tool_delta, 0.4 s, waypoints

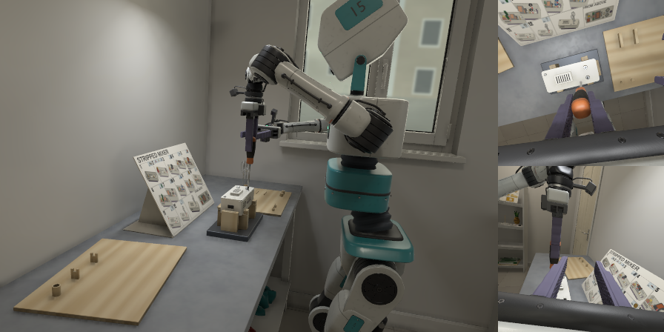R 13 157 1429, -49 6 -87, -87 -1 50, 55. L 17 185 1274, -1 100 2, 34 -2 94, 29. Base. Camera 486, 1 20 98, 100 -6 0

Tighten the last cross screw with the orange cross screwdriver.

R500500500 L503502503498500609472 B500500500
